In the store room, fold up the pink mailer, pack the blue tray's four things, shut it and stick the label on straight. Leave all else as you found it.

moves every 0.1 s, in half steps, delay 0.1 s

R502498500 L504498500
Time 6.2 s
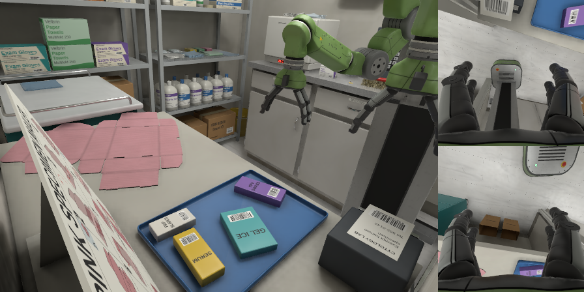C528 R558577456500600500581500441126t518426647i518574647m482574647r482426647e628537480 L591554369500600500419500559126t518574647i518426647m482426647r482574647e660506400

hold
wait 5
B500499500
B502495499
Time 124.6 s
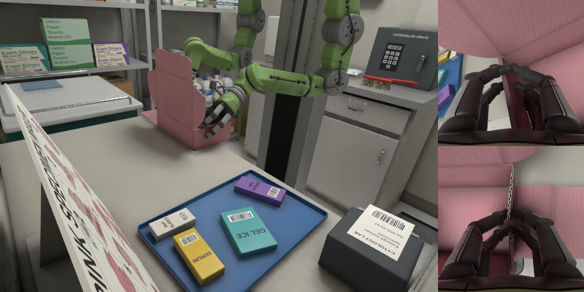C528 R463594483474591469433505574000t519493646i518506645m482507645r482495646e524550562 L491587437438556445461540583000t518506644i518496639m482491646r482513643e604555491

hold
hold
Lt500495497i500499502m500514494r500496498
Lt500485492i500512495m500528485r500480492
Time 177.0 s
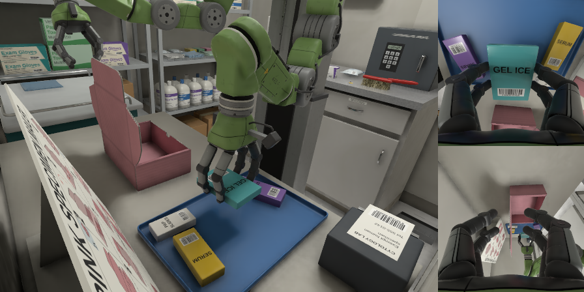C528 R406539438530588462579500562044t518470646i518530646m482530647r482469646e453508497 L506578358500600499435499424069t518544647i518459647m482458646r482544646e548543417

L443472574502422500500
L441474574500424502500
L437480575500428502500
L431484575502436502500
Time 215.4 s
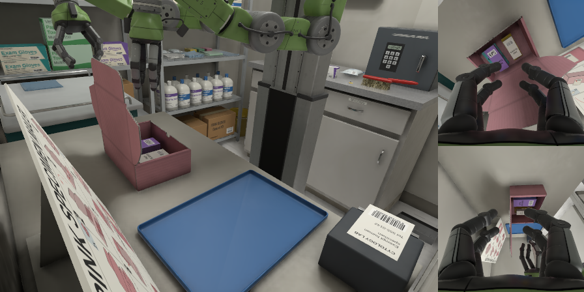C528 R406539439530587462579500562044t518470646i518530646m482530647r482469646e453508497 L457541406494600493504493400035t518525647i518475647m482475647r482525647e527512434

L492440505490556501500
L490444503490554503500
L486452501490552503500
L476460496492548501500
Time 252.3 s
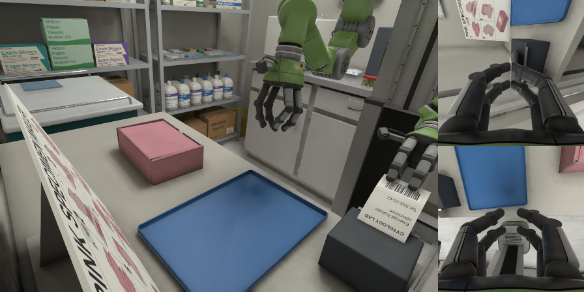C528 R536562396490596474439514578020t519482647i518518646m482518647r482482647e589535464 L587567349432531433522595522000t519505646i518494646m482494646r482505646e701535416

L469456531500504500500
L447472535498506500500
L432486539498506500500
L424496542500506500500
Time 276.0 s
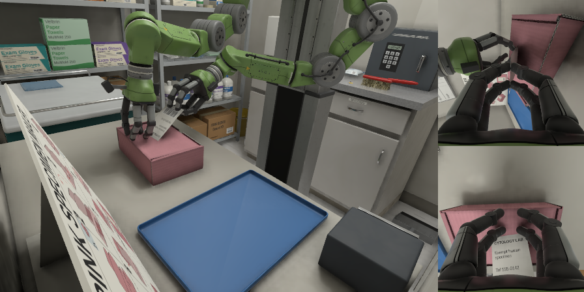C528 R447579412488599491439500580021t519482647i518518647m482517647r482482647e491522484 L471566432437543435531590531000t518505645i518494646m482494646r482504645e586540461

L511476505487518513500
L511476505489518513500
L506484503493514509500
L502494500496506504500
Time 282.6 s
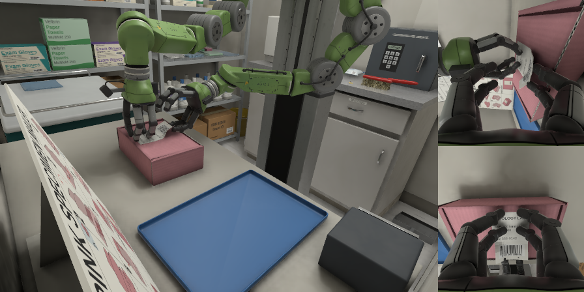C528 R449580412497600497439501579019t518483647i518518647m482517646r482485646e488518482 L466571425433530432522595521059t518543644i518468647m482468646r482539646e585544462

Rr500483504 L514508515502474500500t500478498i500527492m500527492r500471493
Rt501499500i500502502m500513504 L514500515502474500500t500482497r500474492
Rr500483504 L511494513502482500500t500487497i500511497m500511497r500480493
Rt500499500r500483504 Lt500493499i500501502m500501502r500487496
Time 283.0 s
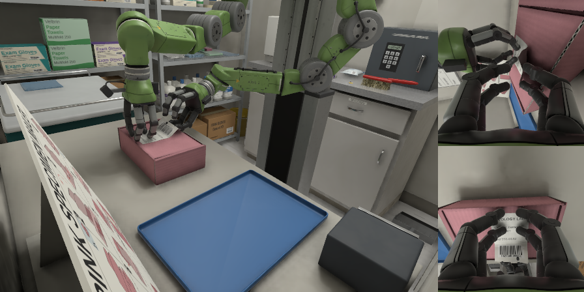C528 R450580413498600498439501579017t519483647i518516646m482516646r482483646e488518482 L468573426446531422517595525017t519526645i518494640m482493639r482524646e578545463

Ri500505502m500514504 Lt500495500i500496504m500495504r500491497
Rm500515504 Lt500500501i500479506m500480506r500510502
Ri500506502r500483503 Lt499505501i500475505m500475505r500519504
Lt499507500i500478503r500518503
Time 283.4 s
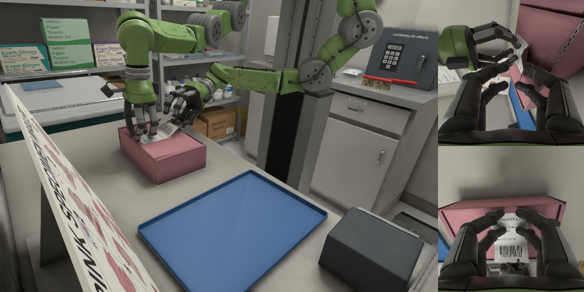C528 R450580413498600498439500579017t519482646i518516646m482516646r482483646e488518481 L469572427447531421517595526028t519528647i518484645m482483645r482519645e577545463

Ri500507502m500516504r500482503 Lt499506500r500510501
Ri500507503r500482504 Lt500504499
Ri500508503m500517505 L500502498m500498500
R503538508 L502502502
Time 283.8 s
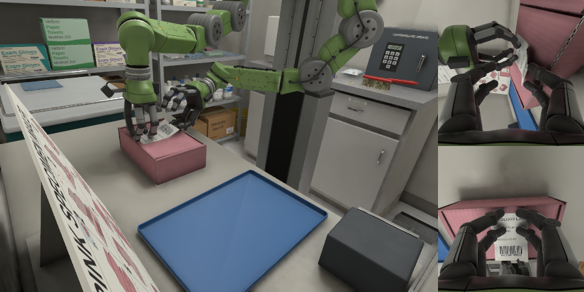C528 R450580413498600497439501579018t519482646i518516646m482516646r482483646e488518481 L469572428447531421517595526053t518536647i518467647m482468647r482533647e577544463

Ri500509503m500518505 L507500505t500499500
Rt499499501r500481504 L511500509t500497500
Ri500510503 L513498511t500495499
R501538508i500510504m500518505 L515498513t499494499
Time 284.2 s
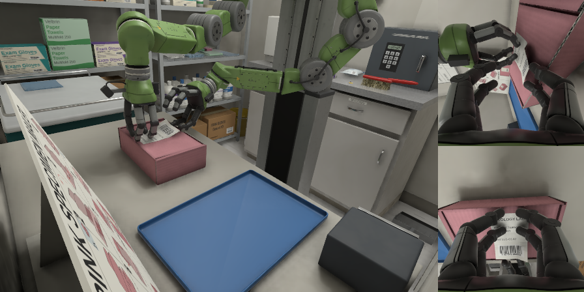C528 R450580413498600498439501579018t519482646i518516646m482517646r482483646e488518481 L471572428447531421517595526054t519537647i518467647m482467647r482533647e578544463

Ri500510504m500518505 L515496511t500497500
Rm500518505r500482505 L511500507500500498500
Ri500511503 L507500507
Rt500498500m500518505r500484504
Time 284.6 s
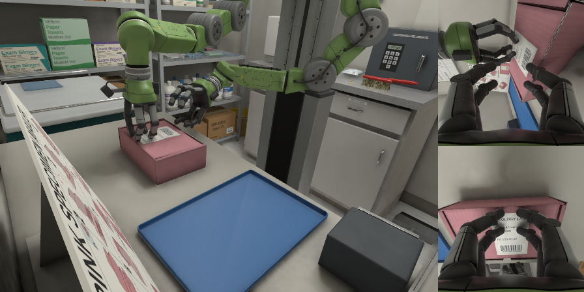C528 R450580413498600497439501579019t518482647i518517646m482518646r482480646e488518481 L474571431447531421517595526050t519533647i518467647m482467647r482533647e581544462

Rm500518505r500485504
hold
Ri500511503
Rt500501500r500486505
R501540510
Rm500518505
Rr500486504
L494504499
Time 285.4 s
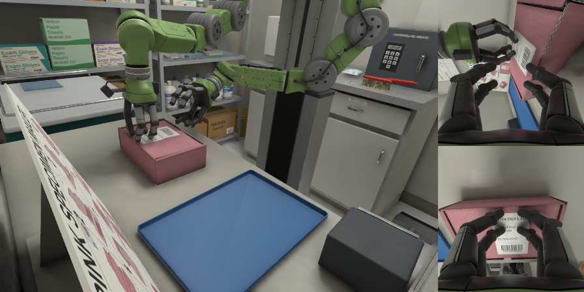C528 R450580412498600497439501579022t518482647i518519647m482519647r482481647e488518481 L475571431447531421517595526050t519533647i518467647m482467647r482533647e581544462

L494504501
Ri500508503
Rm500517504
Rr500486504
hold
R499538512i500507502r500487503 L504508498504508498500t500494500i500506500m500506500r500494500
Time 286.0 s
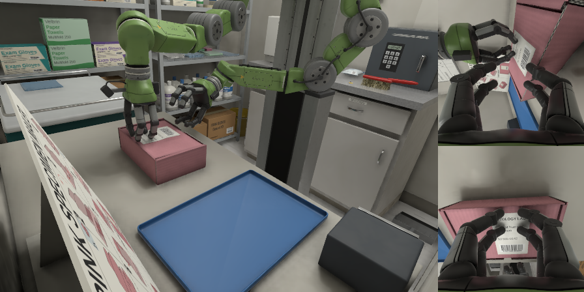C528 R450580412498600497439501579022t518482647i518519647m482519647r482481647e488518481 L474571432447531421517595526050t519533647i518467647m482467647r482533647e581544462

R499534512 L520520498509520491500t500488500i500511500m500511500r500489500
R499532510 L534530499513528487500t500489500i500512500m500512500r500488500
R501526510r500488503 L538532500513532487500t500495499i500507499m500507499r500493499
L534536503513530489500t500498500i500501500m500501500r500499500
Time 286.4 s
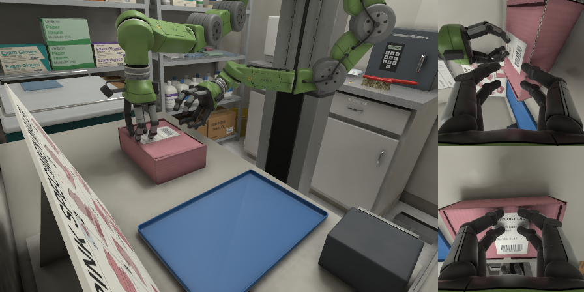C528 R450580413498600498439501579021t518482647i518519647m482519647r482480647e488518481 L478575432440538429525592528031t519523647i518476647m482476647r482524647e590543460

Rr500489503 L524542502511526491500t500497499i500503499m500503499r500497499
R503524510498498504500t500497500i500509502m500519503r500486502 L512550499508516495500t500491498i500512497m500512497r500488497
R507520507491496511500i500510502 L502560496504508498500t500499500i500502500m500502500r500498500
R515516513488496517500m500519502r500486502 L493556493t500494498i500509497m500509497r500491497
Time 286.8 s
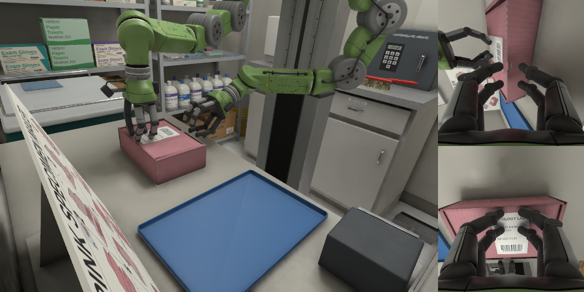C528 R450580413497600497439500579024t518481647i518521648m482520647r482479647e488518482 L483583432432547444536588530021t519518646i518481646m482481646r482519646e601541460

R524516522486498520500i500503500r500489501 L485532491t500504501i500495502m500495502r500505502
R531518529489500515500i500495498r500492501 L487512491
R536520535495500509500i500493498m500509502r500495501
R536520535m500505501r500499500 Lt500502501
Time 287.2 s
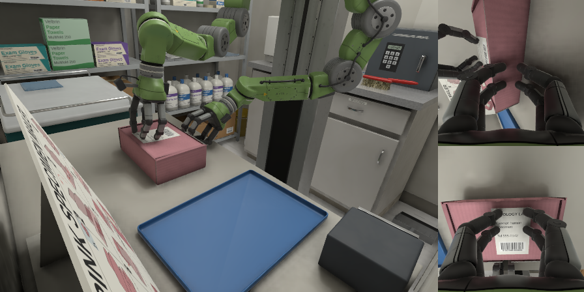C528 R453579414485598488437500578033t518479647i518528648m482531648r482469648e496528491 L481591430431547445537588530018t519518646i518484645m482484645r482517646e599543461

R535520531m500501501r500503500 Li500496501m500496501
R533520529m500498501r500505500 Lm500495501
R535518531m500495501r500506500 Li500496501
R535518531m500493500r500506500 Li500495501m500495501
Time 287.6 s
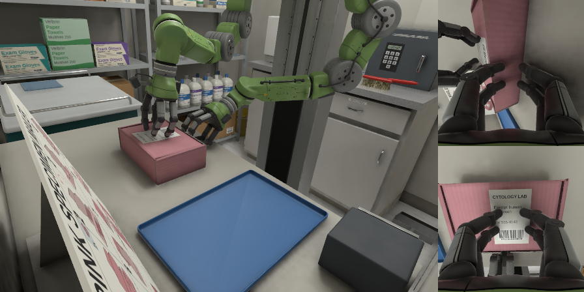C528 R459579420483598487437500578028t518479647i518522647m482534648r482471648e501532497 L481591430431547445537588530022t519520647i518482646m482483646r482520647e599543461

R535518531m500492500r500506500 Lm500494502
R529518525m500492499r500505499
Rm500493499 Li500495502m500494502
Rm500494500r500502500 Lm500494502
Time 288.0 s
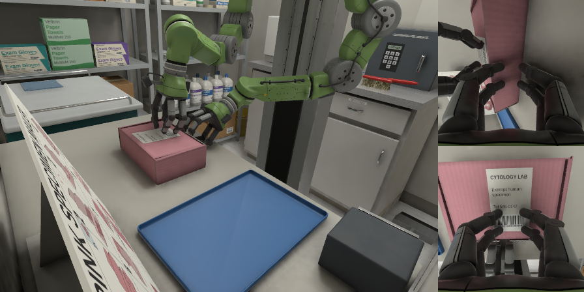C528 R465579425483598487437500578028t518479647i518522647m482526647r482478647e504535502 L482591431431548445537588530023t519520647i518481646m482482646r482520647e599543461

Rm500495500r500501500 Lm500494502
Li500495501
Lm500494501
hold
R502506504m500496500 L502488502
R502494504r500499500 L517472508
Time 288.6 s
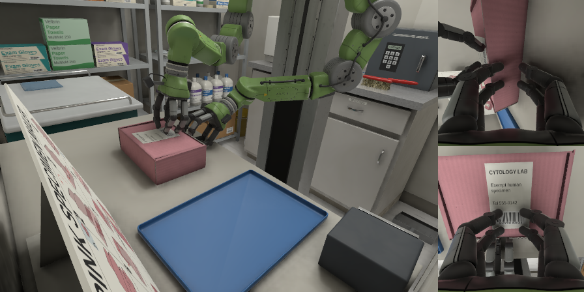C528 R466580425484598488437500578028t518479647i518522647m482522647r482479646e505535502 L482591431431548445537588530024t519520647i518480647m482480646r482520647e599543461

R502482502 L527460509506496501500
R502470500m500499500 L532458501518486502500i500501500m500501500
R495464515494500501500t500498500i500501500m500504500r500498500 L531458491526480501500i500503499m500504499
R482460540486500503500 L530460483532478503500e513490511
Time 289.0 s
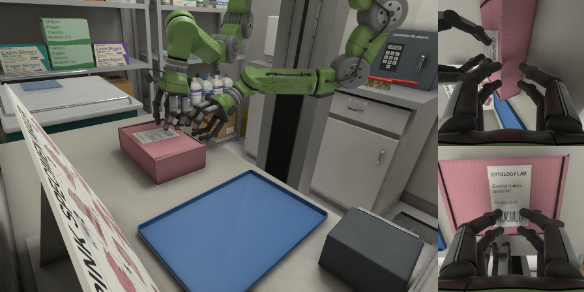C528 R466576425484598487437500578028t518479647i518522647m482519647r482479646e505534502 L487584431434552445534585539027t519520647i518477647m482476647r482520647e604540460

R470458561480502504500 L528460479532478503500
R465458572479502506500 L526460477532476503500i500502500
R465460576479502508500 L524462477532476501500i500501500m500501500
R470466579481502512500 L524464475530478501500
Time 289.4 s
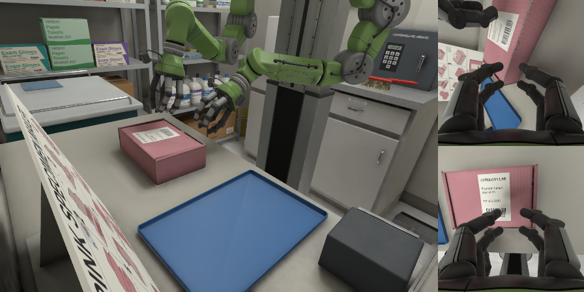C528 R460567437481595474437509577031t518477647i518523647m482523647r482477647e506537513 L493576426441563449524574563025t519520647i518480647m482479647r482520647e606537463

R476470581482502516500 L524466475528480501500
R482474580484502516500 L524468479526480503500
R485478574485504516500 L522472482524482502500
R487482566485504516500 L518476484520484502500
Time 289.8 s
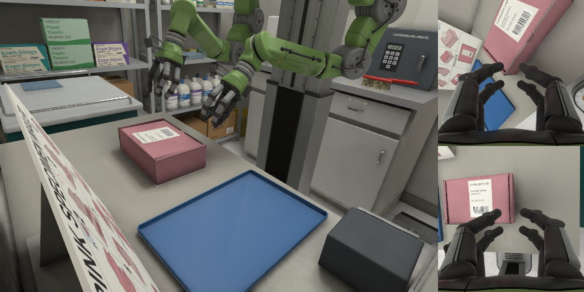C528 R455561453471588462437513577031t518477647i518523647m482523647r482477647e513541529 L498570422447572455513560579024t519520647i518480647m482480647r482520647e605534467

R487486554489502513500 L515480486518488500500
R490490541493502509500 L511484489514490501500
R493494527494502505500 L507488491508494501500
R497498512 Le483552496
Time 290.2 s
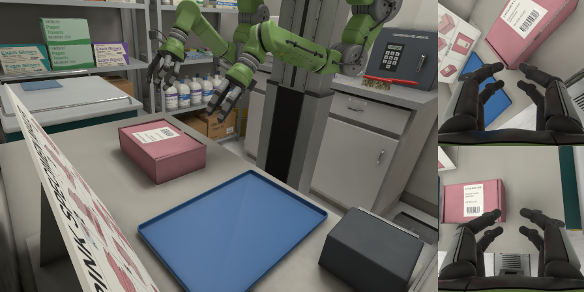C528 R452558463464582456438514577031t518477647i518523647m482523647r482477647e520544539 L500566419450576460506550587024t519520647i518480647m482480647r482520647e603533469

Le485552493
hold
hold
hold
hold
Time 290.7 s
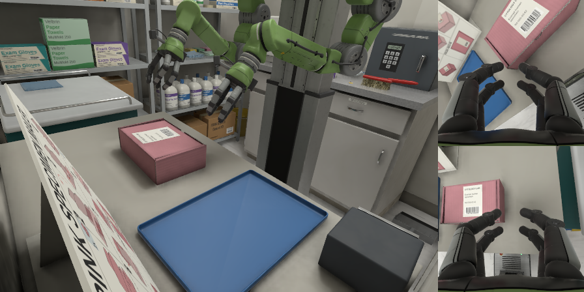C528 R452558463464582455438514577031t518477647i518523647m482523647r482477647e521544540 L500565419450577460506549587024t519520647i518480647m482480647r482520647e603532469

L504498502
L506498501
Le487552495
Le485552493
hold
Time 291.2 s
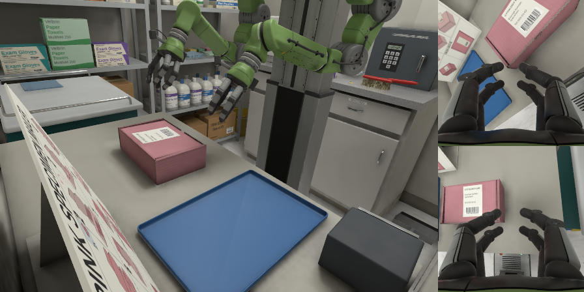C528 R452558463464582455438514577031t518477647i518523647m482523647r482477647e521544540 L501565419450577460506549587024t519520647i518480647m482480647r482520647e604532470

hold
hold
hold
hold
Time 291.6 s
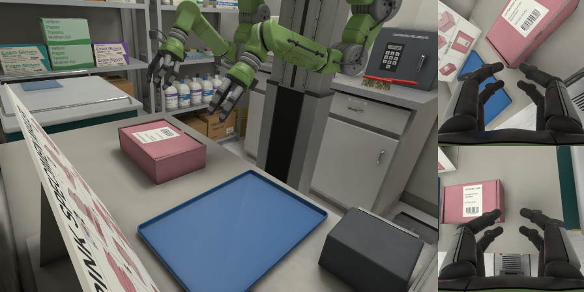C528 R452558463464582455438514577031t518477647i518523647m482523647r482477647e521544540 L501565419450577460506549587024t519520647i518480647m482480647r482520647e604532470

hold
hold
hold
hold
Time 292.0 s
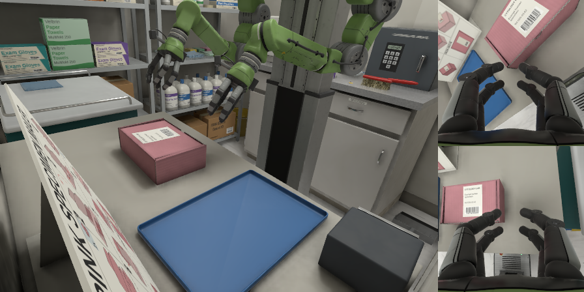C528 R452558463464582455438514577031t518477647i518523647m482523647r482477647e521544540 L501565419450577460506549587024t519520647i518480647m482480647r482520647e604532470

done
